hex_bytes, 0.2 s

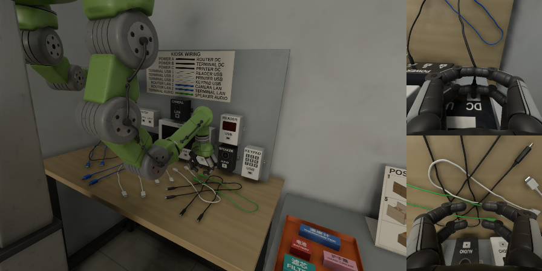R 22 402 811, 7 99 12, -87 0 49, 24, tips 18 -20 131, 18 20 131, -18 20 131, -18 -20 131. L -553 291 1286, 1 100 1, -88 0 48, 0, tips 18 5 129, 18 -4 129, -18 -10 129, -18 10 129. Base. Camera 1336, 2 28 96, 100 -6 0

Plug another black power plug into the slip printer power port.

8226D08207F4872855DEE8007E580080081F80180081F8018007E380181B802806800800800FFF8009278A780067390080069A8F38009678F38038007FD
